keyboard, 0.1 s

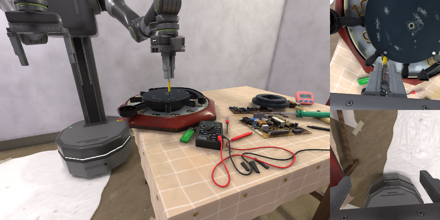R -347 12 465, 0 100 0, -95 0 -32, 110. L 11 74 521, 0 100 0, 75 0 66, 10. Camera 795, -1 36 93, 100 3 0

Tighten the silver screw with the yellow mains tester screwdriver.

L> x9
